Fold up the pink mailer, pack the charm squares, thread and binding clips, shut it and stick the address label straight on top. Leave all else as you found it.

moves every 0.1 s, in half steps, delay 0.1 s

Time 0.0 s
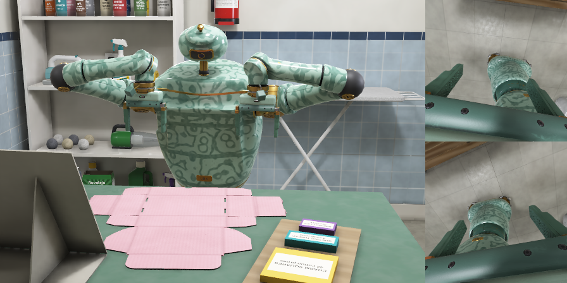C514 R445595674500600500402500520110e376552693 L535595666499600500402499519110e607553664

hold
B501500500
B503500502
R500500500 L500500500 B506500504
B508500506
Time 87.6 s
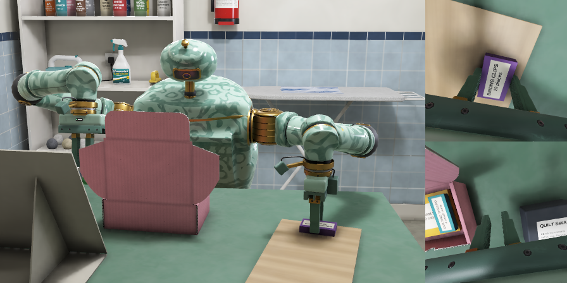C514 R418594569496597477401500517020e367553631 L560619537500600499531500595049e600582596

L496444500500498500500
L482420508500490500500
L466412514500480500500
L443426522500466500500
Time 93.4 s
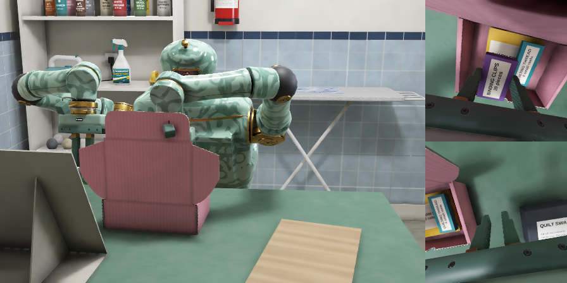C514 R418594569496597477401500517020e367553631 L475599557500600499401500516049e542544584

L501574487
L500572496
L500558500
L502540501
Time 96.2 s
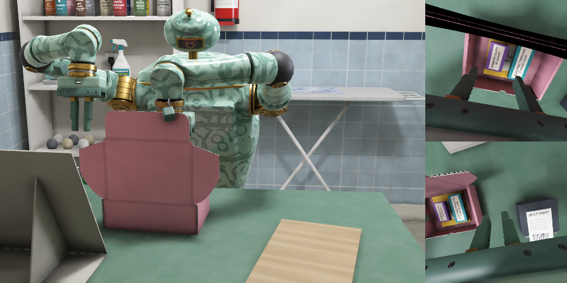C514 R418569570496597476401500517020e373528637 L475586556500600499401500516062e540532589

R500462500e510458508 L498460499500500500500e490472513
R499470497501500498500e508462506 L500470500e491478511
R499482497e506478500 L501484498
L501496498500500500500
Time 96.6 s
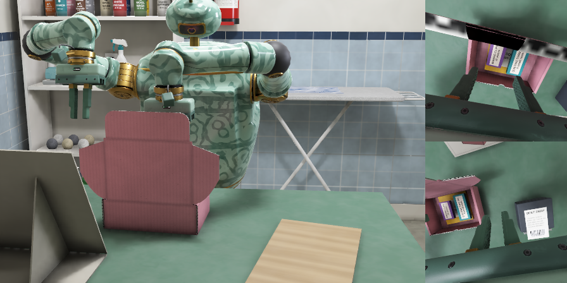C514 R418563569496597476401500517020e375520639 L475579555500600499401500516062e538527591

R500502500
L500498500
L501496503500500500500
hold
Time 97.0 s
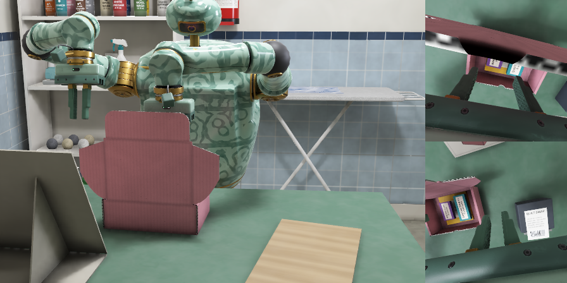C514 R418563569496597476401500517020e375521638 L475580555500600499401500516062e538528591

R499500497500490500503 L513498499499508502497
R495512485499468502500 L551500493498532506500
R495520476499448502504 L583500487497552507497
R495524474497440501500 L597498486494560508500
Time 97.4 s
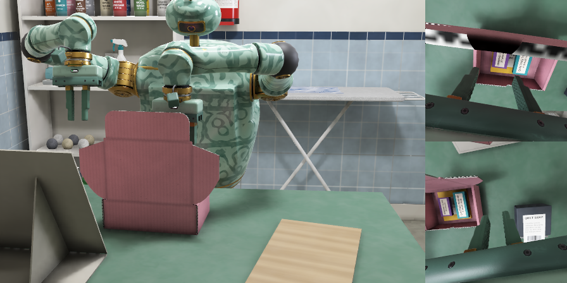C514 R417566566501597476400500496025e374525637 L484580553497600498407498536056e550530590

R493522475497440501503 L597498486494560508497
R492522477497440501500 L596498488495560507500
R493524475497440501503 L594500487497560507496
R493524475497440501500 L589500485497560507500
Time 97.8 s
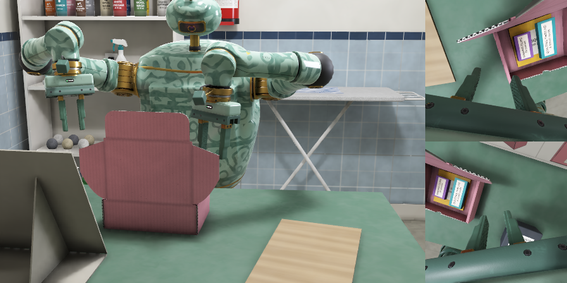C514 R416571561511597479412500453031e373534634 L504580551489599496432495573049e571537592

R493524475497440501503 L572500478494560508497
R495524476497440501500 L542500467494560508500
R496524472497440501503 L511500457495560507497
R499522471497440501500 L488498450495560507500
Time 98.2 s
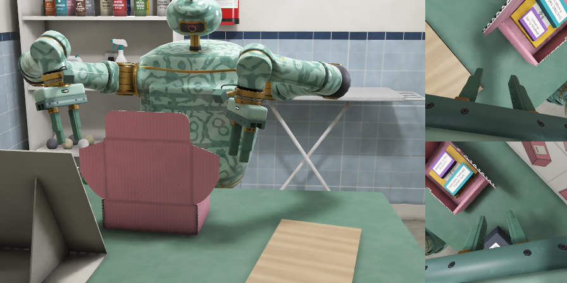C514 R415577555519597486441500419037e377541628 L514580544482598498470496595043e576544593

R501522470497438501503 L475498444495560507497
R504522469497438501500 L470496442494560508500
R505520472497450501500 L472498452495552507500
R504510484497472501500 L485500474496528505500
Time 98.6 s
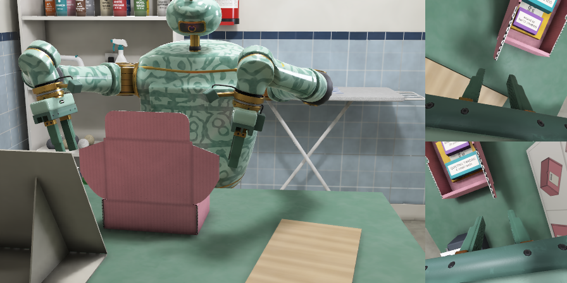C514 R415582549524597495480500402040e386545621 L509580532477597504512498599040e562546588

L494498493497508501500
hold
R499498502500502500500
hold
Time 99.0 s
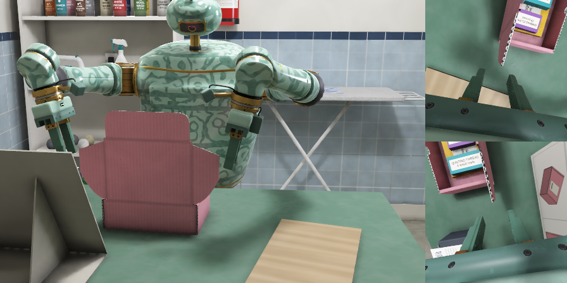C514 R416582548524597496484500401040e387545620 L509580531476597504516500599040e560546588

hold
R528496496 L474498506
R552496494500500500492 L448498511500500500492
R560498492 L441498512
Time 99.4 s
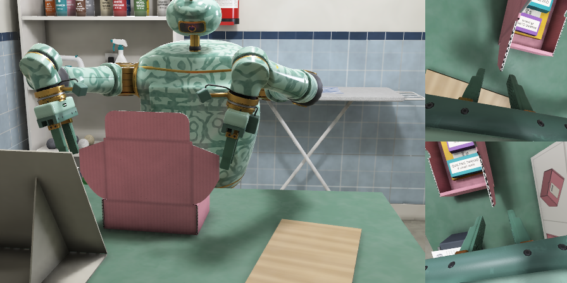C514 R421582547524597496484500401032e390545618 L503580532476597504516499599032e557546587

R551498493500500500484 L450498510500500500484
R532498496 L469498507
R516498498 L485498505
hold
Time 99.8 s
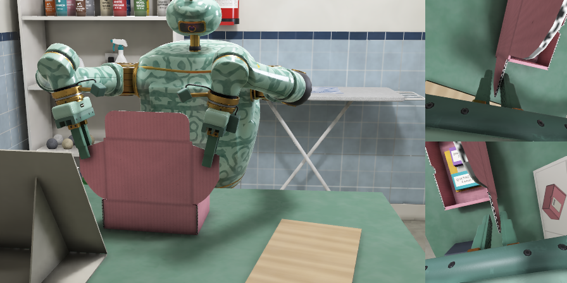C514 R428582546524597496483500401016e394545616 L496580533476597505516499599016e552546587

hold
R499498502500500500484 L499498502497500501484
hold
L502498501500500500500
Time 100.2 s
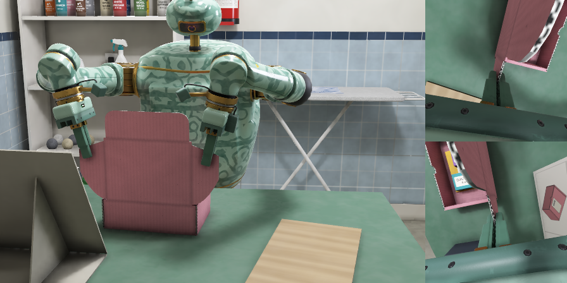C514 R428582546524597496483500401002e395545616 L496580533476597503516501599003e552546587

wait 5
R501498503
hold
hold
hold
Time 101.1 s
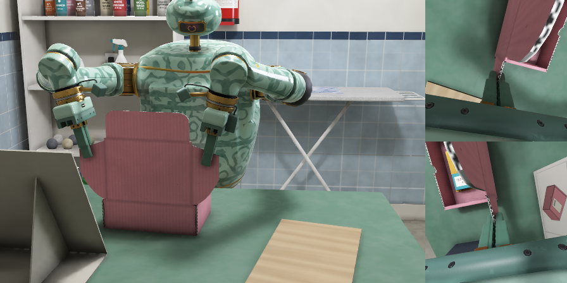C514 R428582546524597496483500401002e395545616 L496580533476597503516500599002e552546587

R500498504498510499500 L500498504500490500500
R501498509500520500500 L501498509500478500500
R504498512500534500500 L501500513500464500500
R505498515500546500500e465488522 L500500515502454501500
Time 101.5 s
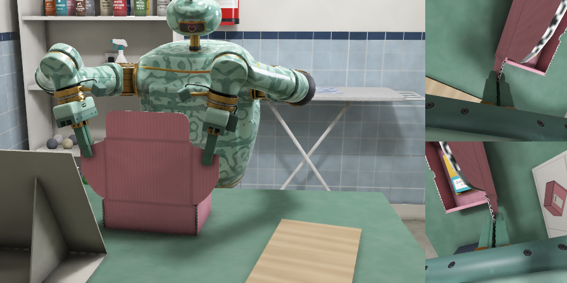C514 R429582547523597492470500405002e391545618 L496580534476597500501501600002e556546587

R508498516500554500500 L499498519502448501500
R508498516503556499500 L497498518500444500500
R510498517501556498500 L494498519500442500500
R512498518498556499500 L493500521497444501500
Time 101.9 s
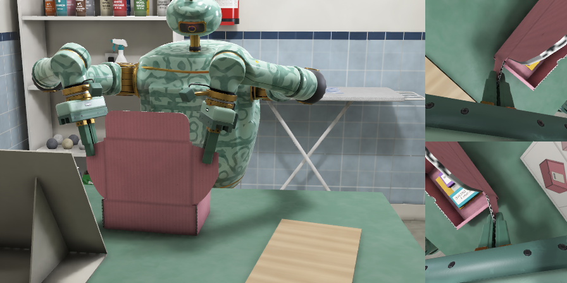C514 R430582551518597483435499424002e384542622 L495580538477597490462500592002e562544588

R516500519496556500500 L493500523493444501500
R517500522492554499500 L494502526490446502500
R517502522490552498500 L491502527487448505500
R517504522488552497500 L491504527484448507500
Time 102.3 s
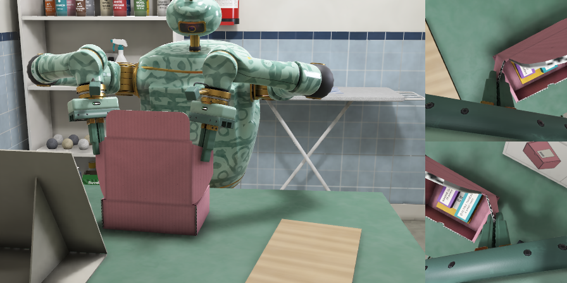C514 R433582554509595469410494456002e381538626 L494580543482595475428504570002e567541590

R517506522486552497500 L490506524484448508500
R519508521485552494500 L490506524483450510500
R519508521484552491500 L490508524482450512500
R519510521482550491500 L491508522479450515500
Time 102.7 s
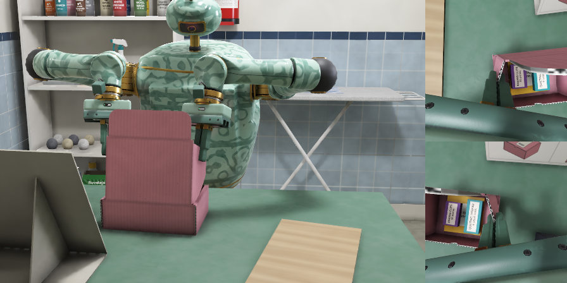C514 R437584558497589455400494494002e380534627 L491582548487590459408504538002e568537591

R518514520479546489500 L490512524476452516500
R517518522474542489500 L492514525471458518500
R513524527466532493500 L496522526465468518500
R509530530460520498500 L499528528457480515500
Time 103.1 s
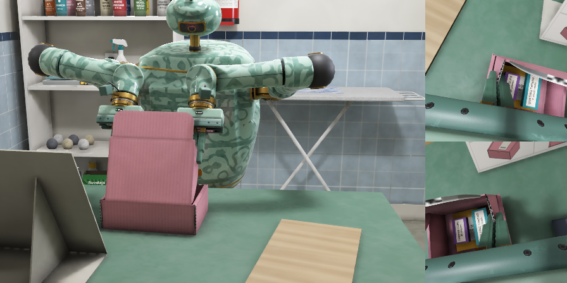C514 R441588562486577437403502524002e383532626 L490586553491578438400496509003e567536591

R505538530456510501500 L504534528452490512500
R501540529455504505500 L505538526450496510500
R501542524454502507500e511564479 L506540522450498510500e477562486
R501542520456502506500e508594482 L505540519453498509500e483592489
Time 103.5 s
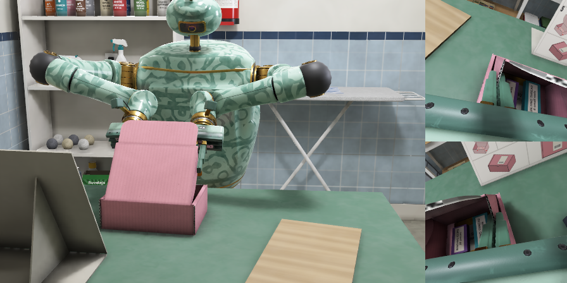C514 R442595568482550415403507524002e384541623 L490593558489551415401491508003e563544588

R498536514461502506500e502608490 L505536515458498507500e489606495
R498530510468502504500e500600500 L502530510467498506500e495596502
R498518506481502503500 L502520505481498505500e500560504
hold
